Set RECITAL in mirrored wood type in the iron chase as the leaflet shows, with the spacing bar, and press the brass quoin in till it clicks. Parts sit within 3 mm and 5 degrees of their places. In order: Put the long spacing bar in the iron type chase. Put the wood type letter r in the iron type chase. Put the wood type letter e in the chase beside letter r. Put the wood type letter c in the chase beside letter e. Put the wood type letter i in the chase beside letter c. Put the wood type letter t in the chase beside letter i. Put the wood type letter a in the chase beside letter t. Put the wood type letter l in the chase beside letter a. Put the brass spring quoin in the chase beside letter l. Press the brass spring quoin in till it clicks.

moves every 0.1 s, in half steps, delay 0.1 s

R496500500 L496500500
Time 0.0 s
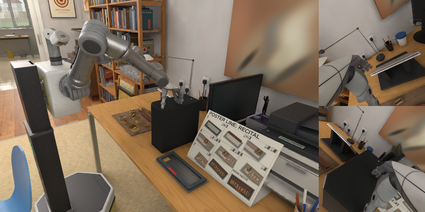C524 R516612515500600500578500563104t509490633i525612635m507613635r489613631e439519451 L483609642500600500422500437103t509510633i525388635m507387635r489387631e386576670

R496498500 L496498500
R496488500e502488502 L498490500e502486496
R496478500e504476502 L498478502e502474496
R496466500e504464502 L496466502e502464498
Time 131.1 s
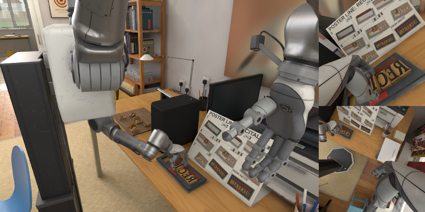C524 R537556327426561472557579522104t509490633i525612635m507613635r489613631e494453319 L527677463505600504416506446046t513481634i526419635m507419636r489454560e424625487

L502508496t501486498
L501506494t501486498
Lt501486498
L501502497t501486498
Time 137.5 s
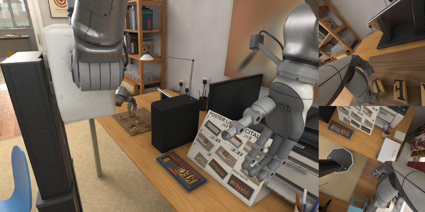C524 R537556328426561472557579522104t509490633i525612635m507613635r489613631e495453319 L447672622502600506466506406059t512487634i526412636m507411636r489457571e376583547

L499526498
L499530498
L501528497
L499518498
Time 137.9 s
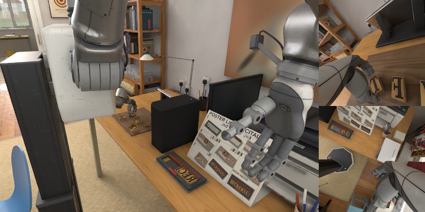C524 R537556328426561472557579522104t509490633i525612635m507613635r489613631e495453319 L447678622502600506466506406059t512487634i526412636m507411636r489457571e379588545

hold
hold
hold
L499502498t501497500i500504500m500504500
Lt501495500i500505500m500506500
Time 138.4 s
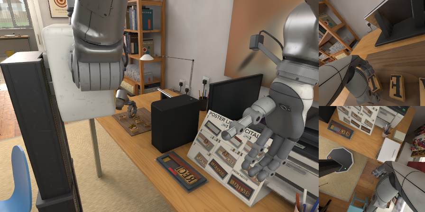C524 R537556328426561472557579522104t509490633i525612635m507613635r489613631e495453319 L447679622502600506466506406059t512487634i526412636m507411636r489457571e379588545

Li500505500
Lt501496500i500505500m500506500
Lt501496500i500505500m500506500
L499498498t500501500i500506500m500501500
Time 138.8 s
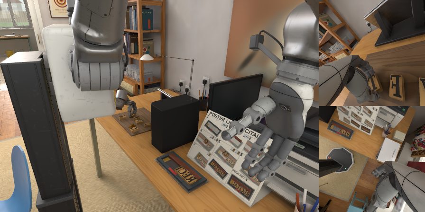C524 R537556328426561472557579522104t509490633i525612635m507613635r489613631e495453319 L447679622502600506466506406048t513483634i526418636m507419636r489457571e379588545

L499482498t500495500i500502500m500502499
L498464497t501489498i499502499m500504498r500500497
L499448484t501484498i499504499m500506498
L503442465t501486498r500500497e460452511
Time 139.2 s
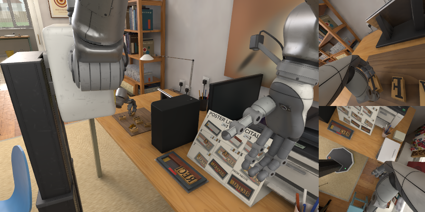C524 R537556328426561472557579522104t509490633i525612635m507613635r489613631e495453319 L447674622502600506466507406047t513482634i526419636m507419635r489457569e377586546

L506456435t501487498i499508499m499508498r500500497
L508474412t501487498r500500497
L511490398t501487498r500500497
L512498393t501486498i500507499r500499497e471512466
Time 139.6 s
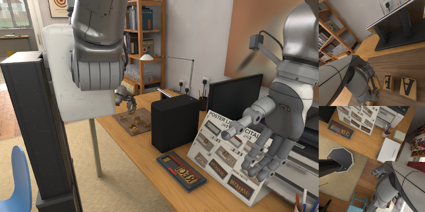C524 R536556328426561472557579522104t509490633i525612635m507613635r489613631e495453319 L449665604502600506466507406046t513482634i525419635m506419635r489457565e366581541

L514504392t501486498r500499497e476514466
L513504390t501486498r500499497
L514504392498502501500t500486498r500499498
L513504390498504501500t500486498e486522459
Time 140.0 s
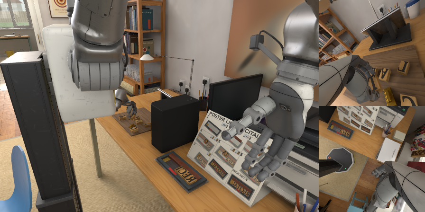C524 R537556328426561472557579522104t509490633i525612635m507613635r489613631e495453319 L452665581502600506466507406046t513482634i526419635m506419635r489455561e362586532

L517502392500506500500t500486498r500498499e490520462
L517502392500508500500t500486498e491522460
L517504392497508499500t500486498e493524459
L519504393497510499500t500486498e497526459
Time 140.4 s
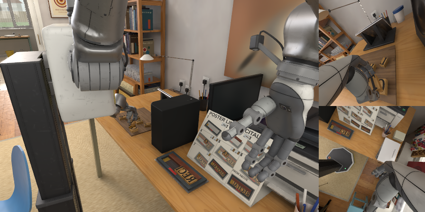C524 R537556328426561472557579522104t509490633i525612635m507613635r489613631e495453319 L456665558502600506461507408046t513482634i526419635m506419635r489453560e360592523

L522504393498512501500t500486498e503526460
L523504395500512500500t500486498e506526461
L526504396499514498500t500486498e509526461
L529504396497514499500t500486498e511528462
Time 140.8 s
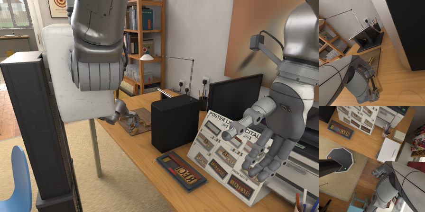C524 R537556328426561472557579522104t509490633i525612635m507613635r489613631e495453319 L461665535503600506453507412046t513482634i526419635m506419635r489453560e361598513

L530504398498516501500t500486498e517530463
L533502399498518501500t500486498e522530464
L538502400499518498500t500486498m500507499e529530467
L545502403499518498500t500486498e534532469
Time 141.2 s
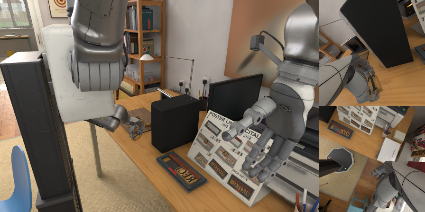C524 R537556328426561472557579522104t509490633i525612635m507613635r489613631e495453319 L468665513503600506443507418046t513482634i526419635m507419635r489453560e366605505

L550504407497520499500t500486498e543536470
L553504409497520499500t500486498m500507498e548536472
L561504414497520499500t500486498e557536473
L567502419498520501500t500486498e567536474
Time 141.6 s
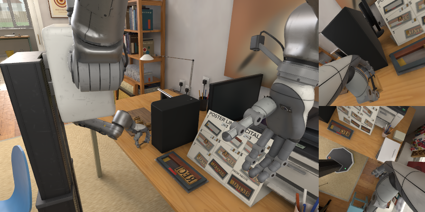C524 R537556327426561472557579522104t509490633i525612635m507613635r489613631e495453319 L479665495504600505433507426046t513482634i526419635m507419636r489453560e374611500

L573504425500520500500t500486498e574536474
L579502431499520498500t500486498e578534477
L584502439497516499500t500486498e586532478
L590502447497514499500t500486498e591528480
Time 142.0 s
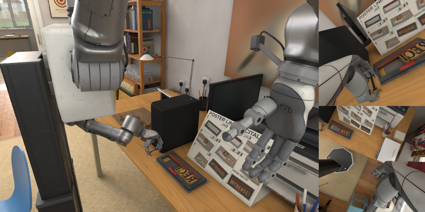C524 R537556327426561472557579522104t509490633i525612635m507613635r489613631e495453319 L495665479505600505423507436046t513482634i526420635m507420636r489453560e389619494

L594502454497514499500t500486498e598522487
L594504461499512498500t500486498e609514511
L580516470499508498500t500486498e596508517
L563532479499506498500t500486498
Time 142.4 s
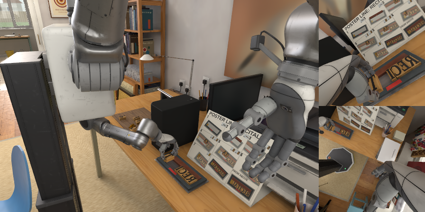C524 R537556327426561472557579522104t509490633i525612635m507613635r489613631e495453319 L516666469505600504418507444046t513482634i526420635m507419636r489453560e411624492

L536536489t500486498
L512532497499502498500t500486498
L500520500t499486498
L498510501t499486498
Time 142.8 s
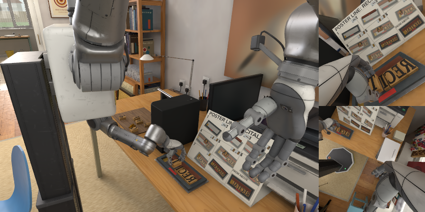C524 R537556327426561472557579522104t509490633i525612635m507613635r489613631e494453319 L523673467505600504416507446046t513482634i526420635m507419636r489453560e420624492

Lt499486498
Lt499486498
Lt499486498
Lt499486498
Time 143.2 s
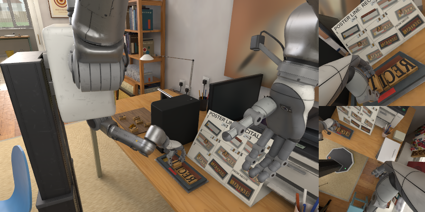C524 R537556327426561472557579522104t509490633i525612635m507613635r489613631e494453319 L523674467506600504416507446046t513482634i526420635m507420636r489453560e420624492

Lt499486498
Lt499486498
Lt499486498
Lt499486498
L497504502t499486498
L496508505t499486498
L495512508498498501500t499486498
L499516506t499486498
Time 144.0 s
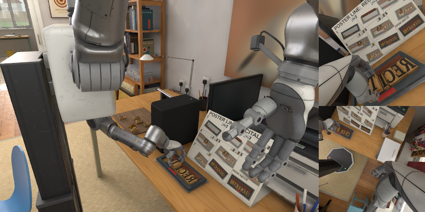C524 R537556327426561472557579522104t509490633i525612635m507613635r489613631e494453319 L523674467505600504416507446046t513482634i526420635m507420636r489453560e420624492

L499514503500500500500t499486498
L502508503t499486498
L502506503t499486498
L498510501t499486498
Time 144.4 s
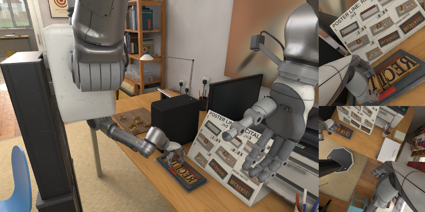C524 R537556327426561472557579522104t509490633i525612635m507613635r489613631e494453319 L523677468505600503417506445046t513482634i526420635m507420636r489453560e421624492

L499510498t499486498
L500510496t499486498
L503506493t499486498
L504504491t499486498
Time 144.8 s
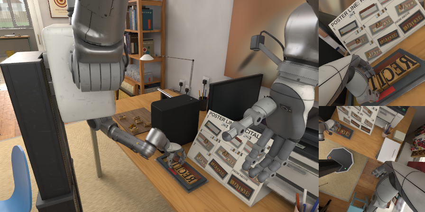C524 R537556328426561472557579522104t509490633i525612635m507613635r489613631e494453319 L523679468505600503417506445046t513482634i526420635m507420636r489453560e421624491

L503500493t499486498
Lt499486498
Lt499486498
Lt499486498
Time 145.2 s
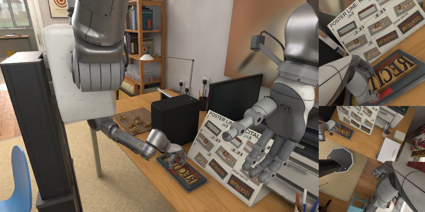C524 R537556327426561472557579522104t509490633i525612635m507613635r489613631e494453319 L524678466505600503417506445046t513482634i526420635m507420636r489453560e422624491

Lt499486498m500506499
Lt499486498
Lt499489498i499505499m500505499
L497504499t500496500i500502500m500502500
Lt500501500i500499500m500500499
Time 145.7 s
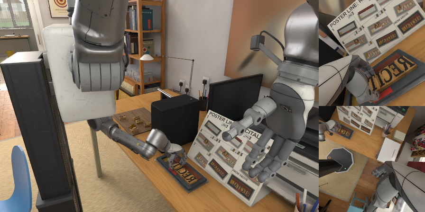C524 R537556327426561472557579522104t509490633i525612635m507613635r489613631e494453319 L524678466505600503417506445046t513482634i526420635m507419636r489453560e422624491

L498504501m500499500
Lt500501500i500499500
Li500499500m500499500
Lt500503500i500497500m500497500
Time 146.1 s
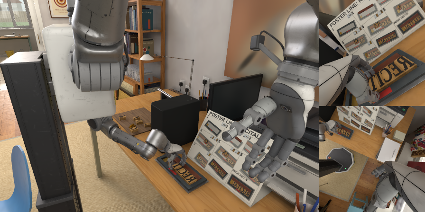C524 R537556327426561472557579522104t509490633i525612635m507613635r489613631e494453319 L524679466505600503417506445049t513484634i526418636m507418636r489453560e422624491

Lt499506500i500494500m500493500r500501503
L498500501m500494500r500501506
L498484501t499506500r500501506e503498505
L494464502t500502500r500501506e500498504
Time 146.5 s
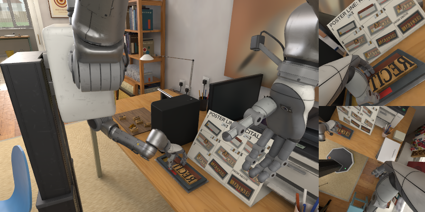C524 R537556327426561472557579522104t509490633i525612635m507613635r489613631e494453319 L524679466505600503417506445059t512488634i526413636m507412636r489454563e422624491

L479448511500494500500t500498500r500502504e487500501
L460444523500486500500r500502504e470500498
L440456536500480500500t500497500m499501500e453498501
L420472546500474500500e441494512
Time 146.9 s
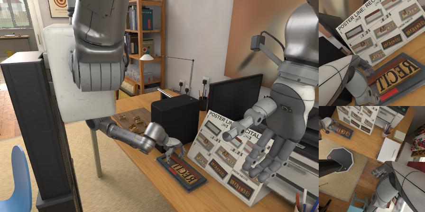C524 R537556327426561472557579522104t509490633i525612635m507613635r489613631e494453319 L519667469505600503420506440060t512488634i526412636m507411636r489457571e415624492

L410486553501470502500e431492511
L406494557501468502500e423490502
L405498559501466502500e419486495
L403498557503466501500e420482494
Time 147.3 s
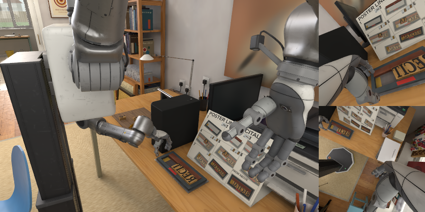C524 R537556328426561472557579522104t509490633i525612635m507613635r489613631e495453319 L503664479504600504433505426059t512487634i526412636m506412636r489457571e403622494

L406498560503466501500e423478495
L408498564500464500500e426476492
L410498567500462500500e431474492
L411498569503462501500e437474490
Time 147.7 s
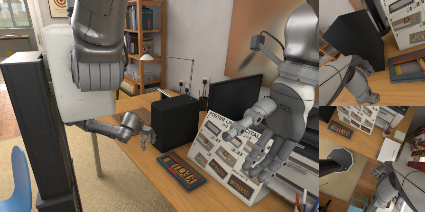C524 R537556327426561472557579522104t509490633i525612635m507613635r489613631e495453319 L483663492503600505453505412059t512487634i526412636m506412636r489457571e385618493

L413496572503460501500e443474489
L417496574501458502500e450476489
L422496578501458502500e457478489
L424496582503458501500e465480489
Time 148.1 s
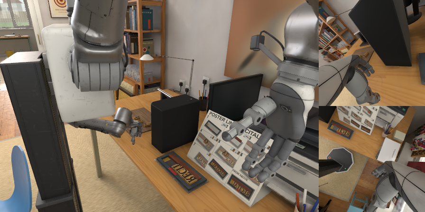C524 R537556327426561472557579522104t509490633i525612635m507613635r489613631e495453319 L463661509501600505484505401059t512487634i526412636m506412636r489457571e370611491

L426496585503456501500e473484491
L428494588501454502500e483490492
L434494590501452502500e496496493
L438494592501450502500e506504498
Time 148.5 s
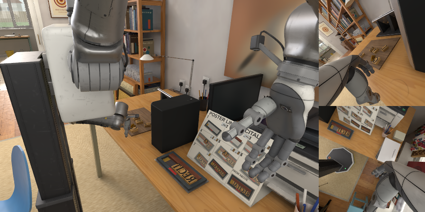C524 R537556327426561472557579522104t509490633i525612635m507613635r489613631e495453319 L448660527500600505517505402059t512487634i526412636m506412636r489457571e366608489

L444494598503448501500e519512504
L449496599503448501500e532518513
L454496603502446503500e546524520
L461496606501444502500e561530532
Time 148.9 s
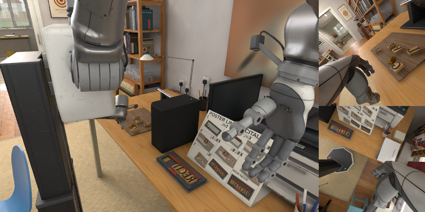C524 R537556327426561472557579522104t509490633i525612635m507613635r489613631e495453319 L437658547498600505552505414059t512487634i526412636m506412636r489457571e371611491

L469496608501440502500e574530545
L477496609501438502500e587528558
L489496614504436502500e618532555
L499498614504434502500e670542539
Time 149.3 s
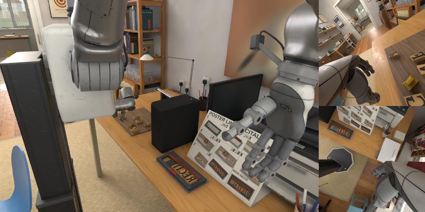C524 R537556328426561472557579522104t509490633i525612635m507613635r489613631e495453319 L432657567496600503580505440059t512487634i526412636m506412636r489457571e383616499

L516504606501430502500e712530538
L534510594501428502500e717500561
L561518577501432502500e699468577
L580524558501436502500e676448580
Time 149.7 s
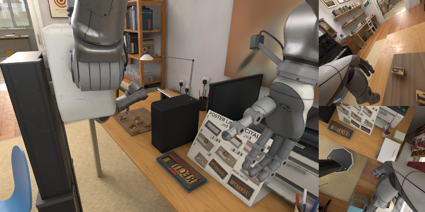C524 R537556328426561472557579522104t509490633i525612635m507613635r489613631e495453319 L436657592495600500600505493058t512487634i526412636m506412636r489457571e433619513

L593526526502446503500e658440558
L597530500502456503500e637440536
L587540485501468502500e604448522
L567548483500480500500e564460519
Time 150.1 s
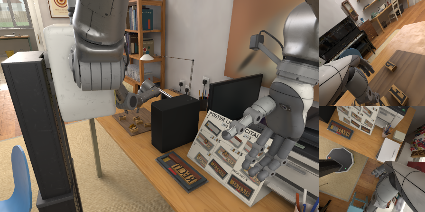C524 R537556328426561472557579522104t509490633i525612635m507613635r489613631e494453319 L456664596494600498595506530058t512487634i526412636m506412636r489457571e461607523

L538546490502490499500
L512536497502496499500
L500522500
hold
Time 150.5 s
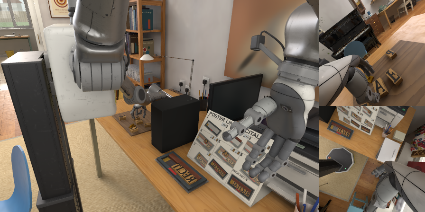C524 R537556328426561472557579522104t509490633i525612635m507613635r489613631e494453319 L463672594494600498593506537058t512487634i526412636m506412636r489457571e465603525

hold
hold
hold
hold
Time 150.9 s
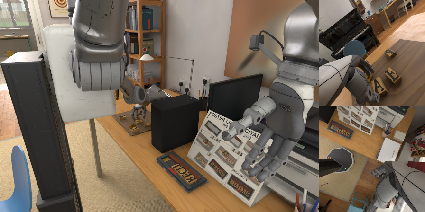C524 R537556328426561472557579522104t509490633i525612635m507613635r489613631e494453319 L463672594494600498593506536058t512487634i526412636m506412636r489457571e465603525

hold
L498516501
L498528501500498500500
L498532501
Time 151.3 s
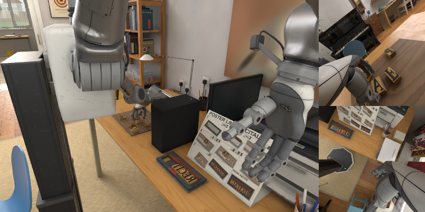C524 R537556328426561472557579522104t509490633i525612635m507613635r489613631e494453319 L463675594494600498593506537058t512487634i526412636m506412636r489457571e465603526

L498528501
L498518501
hold
hold
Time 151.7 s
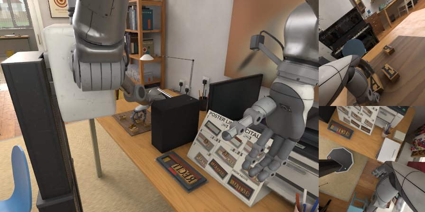C524 R537556328426561472557579522104t509490633i525612635m507613635r489613631e494453319 L463679595494600498593506537058t512487634i526412636m506412636r489457571e465602528

hold
Lt500497500i500504500m500504500
L500504500t501496500i500505500m500506500
Lt501495500i500505500
Lt501496500i500506500m500506500
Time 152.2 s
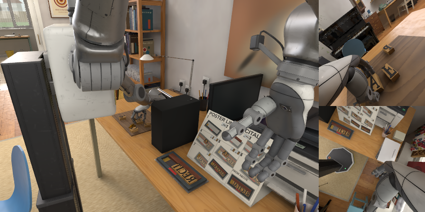C524 R537556328426561472557579522104t509490633i525612635m507613635r489613631e494453319 L463679594494600498593506537050t513483634i526417636m506417636r489457571e465602528

Lt501496500i500506500m500506500
L497498499t500499500i500501500m500501500
L497484499t500493499i499502499m500502498r500500499
L498464501t501488498i499504499m500504498r500500497
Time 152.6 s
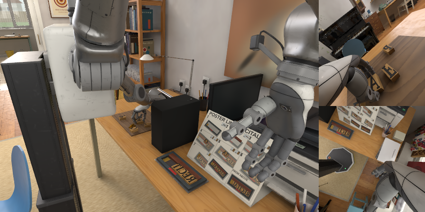C524 R537556328426561472557579522104t509490633i525612635m507613635r489613631e494453319 L463678594494600498593506537048t513484634i526419636m506419636r489457571e465602528

L494442506500506500500t501486498i499506499m500506498
L484430512500514500500t501487498r500500497e503510479
L465434527498534501500t501487498i499507499m500508498r500500497e490516478
L445444540498552501500t501487498r500500497e466530477
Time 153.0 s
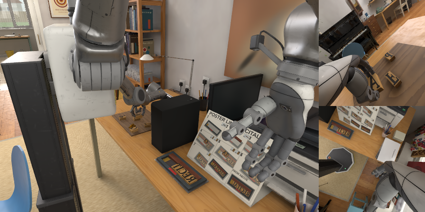C524 R537556328426561472557579522104t509490633i525612635m507613635r489613631e494453319 L460664598495600499597505525046t513481634i526419635m507419635r489457567e464605522

L433456526500564500500t501487498r500500497
L432466498501570502500t501486498m500507499r500499497
L436474460501572502500t501486498r500499497
L440478429501572502500t500487498i500507499r500499497e393560384
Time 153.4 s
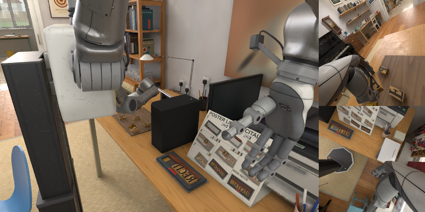C524 R537556328426561472557579522104t509490633i525612635m507613635r489613631e494453319 L447655598495600501597505476046t513481634i525419635m507419636r489456563e448617508

L452482407501568502500t500487498m500507498r500499498e386548373
L464488399501564502500t500486498e379532378
L475496395500560500500t500486498r500498499e362516391
L484500394500556500500t500486498e343498410
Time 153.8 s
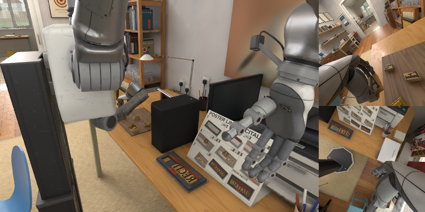C524 R537556327426561472557579522104t509490633i525612635m507613635r489613631e494453319 L439652577495600505575507434046t513482634i526419635m507419635r489454561e421625482

L493504393497554499500t500486498e339482430
L499504391497554499500t500486498e339468449
L508508390497552499500t500486498e347458469
L517510392496548498500t501486498e359450495
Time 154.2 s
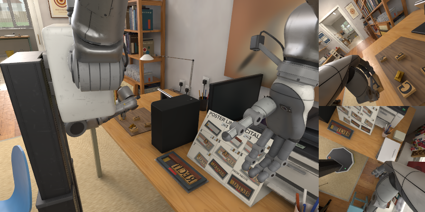C524 R537556327426561472557579522104t509490633i525612635m507613635r489613631e495453319 L439651554496600508544508411046t513482634i526419635m507419635r489453560e388619470

L523510395496548498500t501486498e374446521
L530512398496548498500t501486498e396448538
L535514399496546498500t501486498e429460526
L542516402494544499500t501486498e461476506
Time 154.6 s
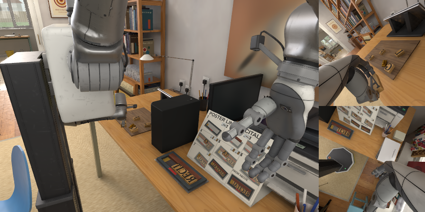C524 R537556327426561472557579522104t509490633i525612635m507613635r489613631e495453319 L445652535498600508516508402046t513482634i526419635m507419635r489453560e370611474

L551516406496544500500t501486498e483488499
L558514409497544499500t501486498e497498502
L564516414498542497500t501486498e506506506
L567518419496540498500t501486498e518514510
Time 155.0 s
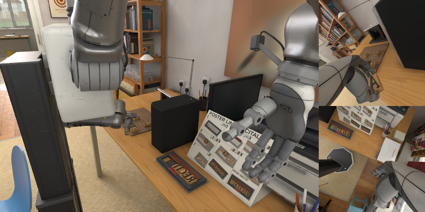C524 R537556327426561472557579522104t509490633i525612635m507613635r489613631e495453319 L457655515500600507484507401046t513482634i526419635m507419635r489453560e365608475

L571518426497540499500t501486498e532518513
L576518430497540499500t501486498e540524515
L583518433497538499500t501486498e550528515
L585518436499536498500t501486498e560530516
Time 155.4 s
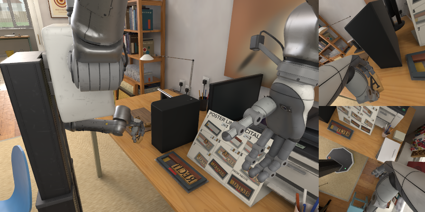C524 R537556328426561472557579522104t509490633i525612635m507613635r489613631e495453319 L473658499502600506457506410046t513482634i526419635m507419635r489453560e372612477

L589518443499536498500t501486498e568532525
L590518447497534499500t501486498e578532552
L592518451497534499500t501486498e587528554
L592520455499532498500t501486498e586524535
